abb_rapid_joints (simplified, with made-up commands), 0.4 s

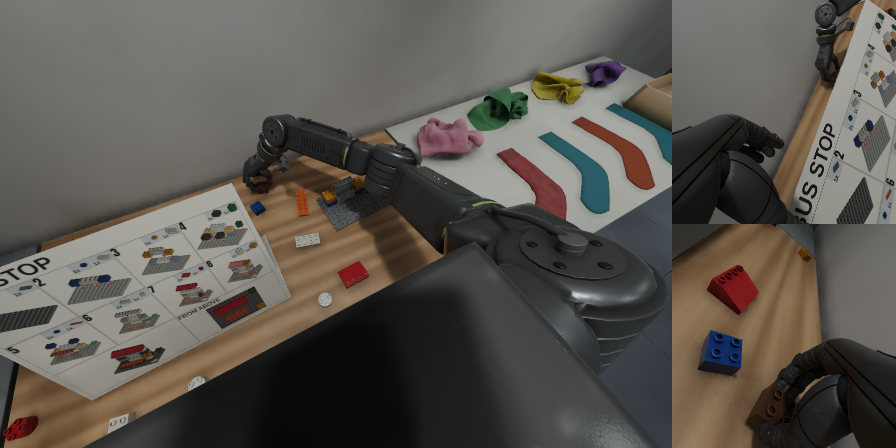R joints 61 16 -64 56 83 -60 -46, 613 -25 28, 0 0 -100, 29 96 0, 26, tips 13 20 104, 20 59 105, 5 59 105, -8 33 52, -17 33 46. L joints 123 99 -94 119 108 -81 -10, 380 381 317, 0 0 -100, -82 57 0, 81, tips 13 10 103, 18 -89 104, 3 -90 105, -11 -90 102, -24 -88 86. Torso joints 667. Base. Camera 114 -28 561, 45 -23 -86, -45 -90 0
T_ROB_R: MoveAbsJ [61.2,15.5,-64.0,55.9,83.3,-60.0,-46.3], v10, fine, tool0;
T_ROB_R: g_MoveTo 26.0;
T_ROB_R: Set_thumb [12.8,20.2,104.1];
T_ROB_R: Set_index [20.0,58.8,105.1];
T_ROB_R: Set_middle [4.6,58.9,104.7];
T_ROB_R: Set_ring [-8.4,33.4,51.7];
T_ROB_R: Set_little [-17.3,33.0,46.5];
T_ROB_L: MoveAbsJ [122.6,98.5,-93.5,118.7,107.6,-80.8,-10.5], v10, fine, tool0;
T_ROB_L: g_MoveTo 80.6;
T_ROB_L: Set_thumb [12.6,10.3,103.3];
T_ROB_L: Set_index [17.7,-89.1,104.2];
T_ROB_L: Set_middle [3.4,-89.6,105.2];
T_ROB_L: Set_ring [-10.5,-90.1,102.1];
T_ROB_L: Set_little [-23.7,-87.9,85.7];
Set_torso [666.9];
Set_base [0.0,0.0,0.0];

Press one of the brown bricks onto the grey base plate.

T_ROB_R: MoveAbsJ [58.4,33.1,-63.6,81.7,86.8,-64.0,-42.0], v300, fine, tool0;
T_ROB_R: g_MoveTo 11.3;
T_ROB_R: Set_thumb [14.8,43.3,96.1];
T_ROB_R: Set_index [18.6,45.0,101.2];
T_ROB_R: Set_middle [4.3,46.7,100.0];
T_ROB_R: Set_ring [-8.3,33.4,49.4];
T_ROB_R: Set_little [-17.5,33.5,44.1];
T_ROB_L: MoveAbsJ [122.7,98.5,-93.4,118.6,107.7,-81.0,-10.4], v10, fine, tool0;
Set_torso [665.9];
Set_base [-0.3,0.0,0.0];
